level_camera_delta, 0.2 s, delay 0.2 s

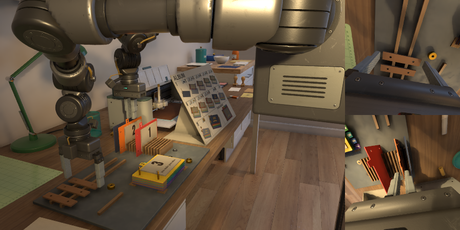R -159 290 969, 0 100 0, -90 0 44, 13. L -259 384 683, 0 100 0, 90 0 -44, 110. Base. Camera 422, -1 29 96, 100 2 0

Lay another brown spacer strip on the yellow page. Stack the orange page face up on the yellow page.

R500533501500500500500 L500509499500500500500 B500500500
